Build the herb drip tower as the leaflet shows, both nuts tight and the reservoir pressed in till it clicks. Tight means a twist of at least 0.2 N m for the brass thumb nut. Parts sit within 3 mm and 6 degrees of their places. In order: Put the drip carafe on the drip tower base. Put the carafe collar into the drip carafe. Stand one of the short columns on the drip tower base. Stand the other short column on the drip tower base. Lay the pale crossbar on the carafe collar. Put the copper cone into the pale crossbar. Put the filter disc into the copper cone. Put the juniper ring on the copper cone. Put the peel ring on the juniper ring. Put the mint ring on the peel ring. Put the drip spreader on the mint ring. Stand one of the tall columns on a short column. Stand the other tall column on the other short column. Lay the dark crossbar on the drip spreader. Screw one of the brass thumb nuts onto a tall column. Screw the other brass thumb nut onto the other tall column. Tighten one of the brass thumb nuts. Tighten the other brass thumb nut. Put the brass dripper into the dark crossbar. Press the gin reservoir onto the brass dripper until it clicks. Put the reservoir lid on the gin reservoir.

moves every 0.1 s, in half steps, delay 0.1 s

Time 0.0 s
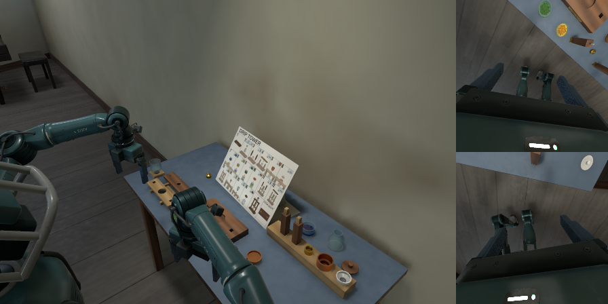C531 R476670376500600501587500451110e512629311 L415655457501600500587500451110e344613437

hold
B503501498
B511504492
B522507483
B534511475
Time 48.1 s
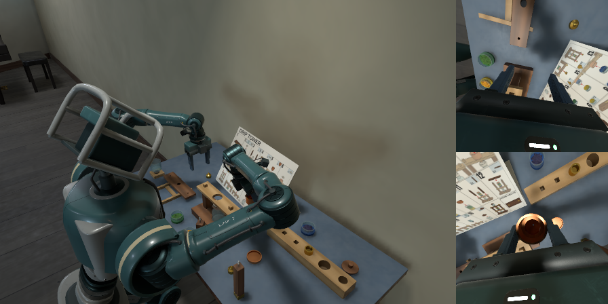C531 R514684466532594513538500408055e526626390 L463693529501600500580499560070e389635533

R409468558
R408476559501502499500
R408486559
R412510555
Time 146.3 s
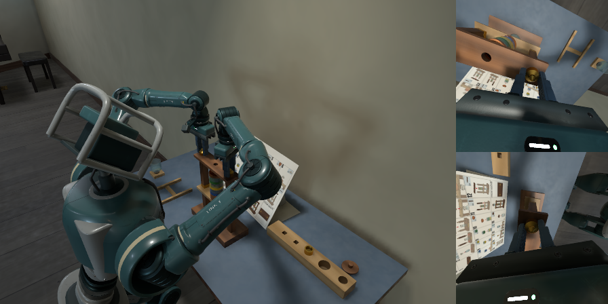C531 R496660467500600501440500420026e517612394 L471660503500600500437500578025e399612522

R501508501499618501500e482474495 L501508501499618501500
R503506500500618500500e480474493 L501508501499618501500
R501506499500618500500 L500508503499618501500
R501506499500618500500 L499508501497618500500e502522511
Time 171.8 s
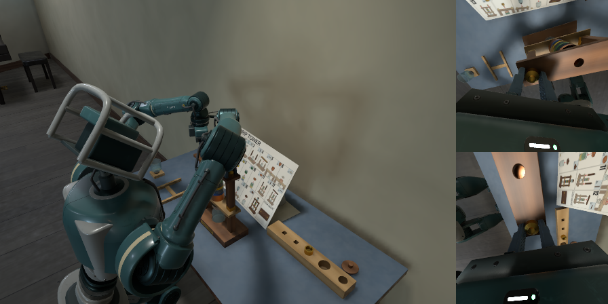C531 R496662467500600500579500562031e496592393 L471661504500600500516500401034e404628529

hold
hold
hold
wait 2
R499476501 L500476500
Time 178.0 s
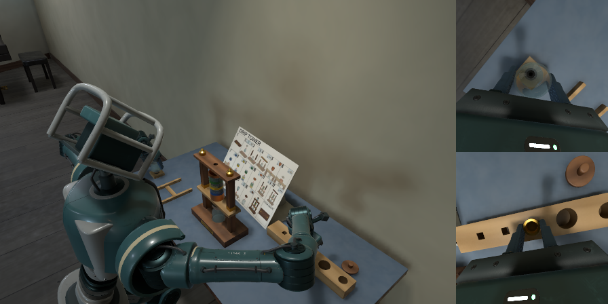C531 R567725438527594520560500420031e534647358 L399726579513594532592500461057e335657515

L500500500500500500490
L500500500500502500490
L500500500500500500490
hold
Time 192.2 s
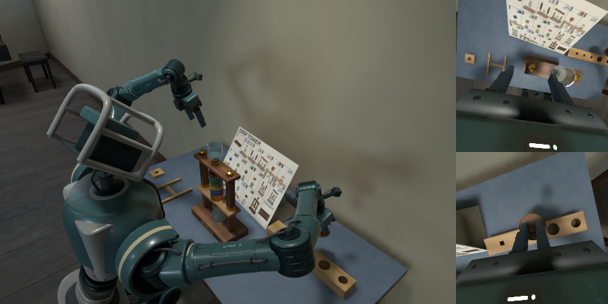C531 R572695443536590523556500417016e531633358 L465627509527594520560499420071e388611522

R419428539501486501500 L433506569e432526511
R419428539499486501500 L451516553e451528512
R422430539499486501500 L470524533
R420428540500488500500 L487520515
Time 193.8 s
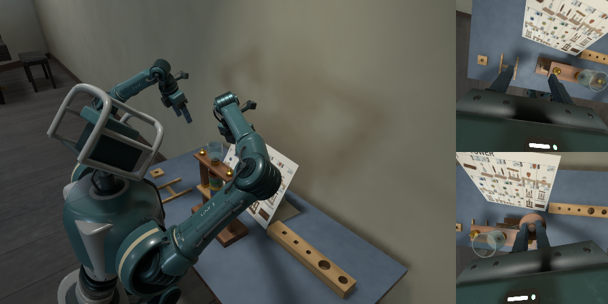C531 R507637474524591535582500443016e514603382 L454631521527594520560500420071e376617525

R415440540500484500500
R410462541500480500500
R413488541501478499500
R441518530503482500500
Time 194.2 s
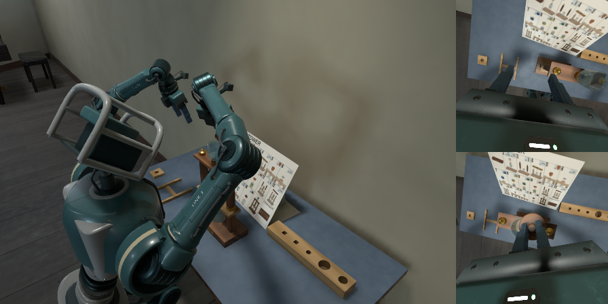C531 R489627482520591537589499454016e504597392 L453631521527594520561500420071e376617525

R472536514501488501500
R494530503
hold
hold
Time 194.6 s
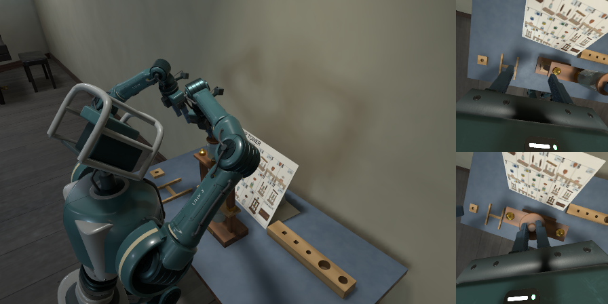C531 R483632485516591539592500461016e504599396 L454631521527594520560500420071e376617525

hold
R499508501
R499516501
R499520501
R500518500
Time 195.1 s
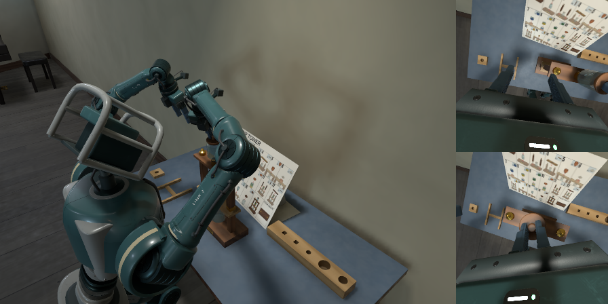C531 R483634485517591539592500461016e504600397 L453631521527594520560500420071e376617525

R500516500e500500497
R500516500
hold
hold
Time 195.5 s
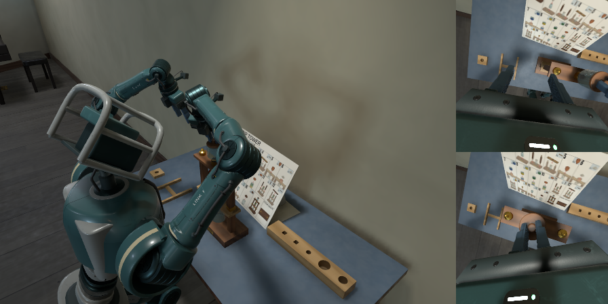C531 R483637485517591539592500461016e505600396 L453631521527594520560500420071e376617525

hold
R500502500499500501513
hold
R500500500
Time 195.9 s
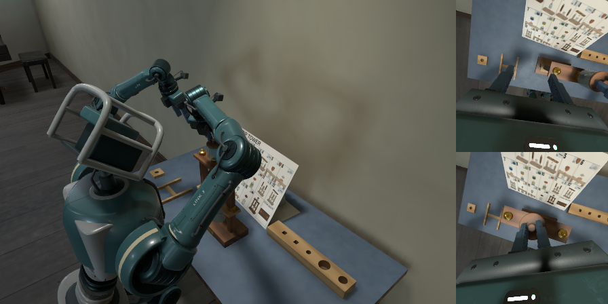C531 R483637485516591539592500461022e505600396 L453631521527594520560500420071e376618525

hold
hold
hold
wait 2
R500478500
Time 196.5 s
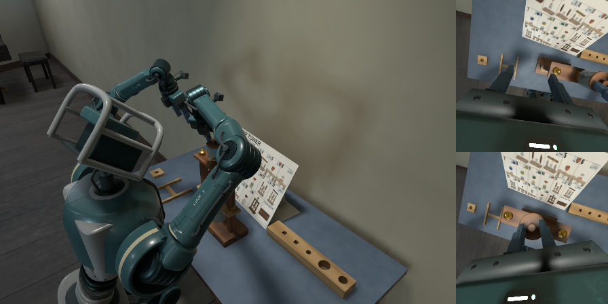C531 R483637485516591539592500461029e505600396 L453631521527594520560500420071e376617525

R502458496
R510446472
R521450446
R531466421
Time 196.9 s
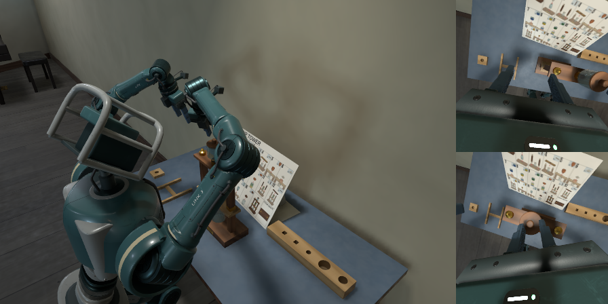C531 R485628480516591539592500461029e505598392 L453631521527594520560500420071e376618525

R534486407e537500413
R536498403e537506407
R536500408e531512412
R528500426
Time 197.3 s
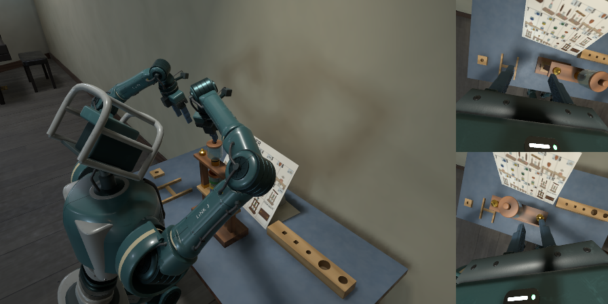C531 R491626463517590539592500461029e510598378 L453631521527594520560500420071e376617525

R518500448
R508500474499500501500
R503500492
hold
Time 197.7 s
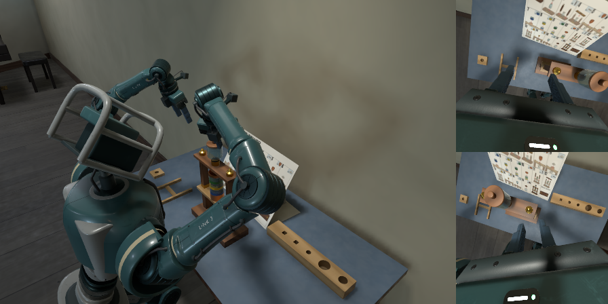C531 R495626453516591539592500461029e514601367 L453631521527594520560500420071e376618525

hold
hold
hold
hold
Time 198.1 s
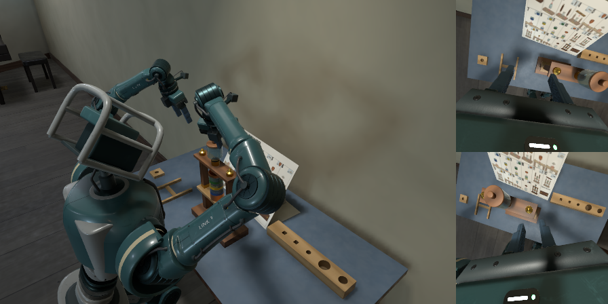C531 R495626453516591539592500461029e514601367 L453631521527594520560500420071e376618525

hold
hold
hold
hold
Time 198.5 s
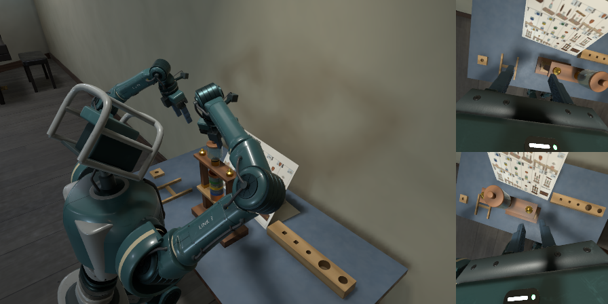C531 R495626453516591539592500461029e514601367 L453631521527594520560500420071e376618525

done
